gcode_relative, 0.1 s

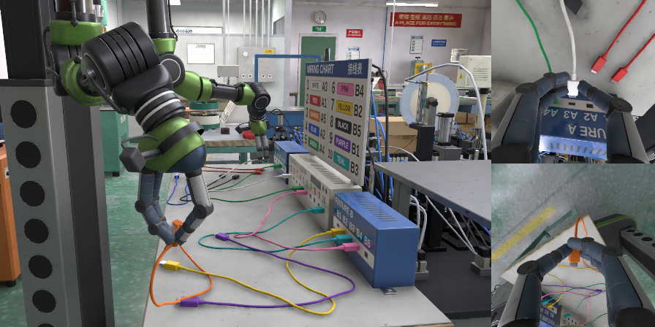R 334 -479 173, -1 1 -100, -97 24 1, 1, tips 0 -10 143, 12 0 141, -12 16 147. L 358 504 73, 14 -4 -99, -24 97 -7, 10, tips 0 14 144, 12 -14 146, -12 -13 146. Base. Camera 497 -982 383, -13 97 -22, 99 13 0

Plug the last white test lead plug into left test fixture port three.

T1 G91 G1 X0.0 Y0.0 Z0.0 A0.0 B0.0 C0.0 S0.0
T2 G91 G1 X1.4 Y0.4 Z-1.0 A-0.1 B0.1 C-0.3 S0.0
